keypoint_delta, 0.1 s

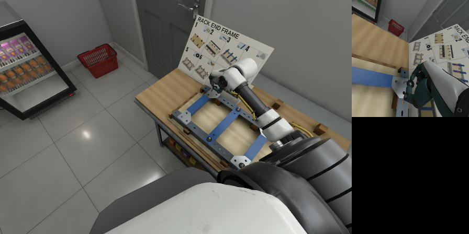R 191 601 551, 0 100 0, -42 0 91, 9, tips 18 30 107, 18 63 108, 7 45 63, -10 43 56, -22 42 51. Base. Head -26 57. Camera 709, 0 84 54, 100 0 0

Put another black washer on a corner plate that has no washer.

R494504506497500509502500491t500507496i501492496m500500500r500500500l501499501 B500500500
